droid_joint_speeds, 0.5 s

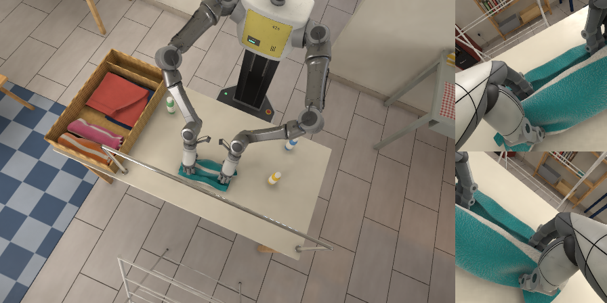R joints 77 34 -110 78 46 -30 87, 754 -82 826, -9 9 -99, 98 19 -7, 42, tips 14 23 133, 24 81 135, 6 82 135, -11 79 131. L joints 72 34 -100 86 38 -52 105, 723 72 826, -6 -11 -99, -99 -14 7, 53, tips 13 -16 134, 24 -86 136, 6 -86 135, -11 -86 131. Torso joints 777. Base. Camera 1134 121 2218, -35 -5 -93, -39 92 10

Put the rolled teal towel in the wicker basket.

[0.00, 0.00, 0.00, 0.00, 0.00, 0.00, 0.00, 0.52, -0.001, -0.012, 0.000, 0.000, 0.007, 0.000, 0.000, 0.003, 0.000, 0.000, 0.011, 0.000, 0.00, -0.01, 0.00, -0.01, 0.00, 0.00, 0.00, 0.65, 0.003, -0.019, -0.001, 0.000, 0.016, -0.002, 0.000, 0.011, -0.002, 0.000, 0.010, 0.000, 0.000, 0.000, 0.000, 0.000]
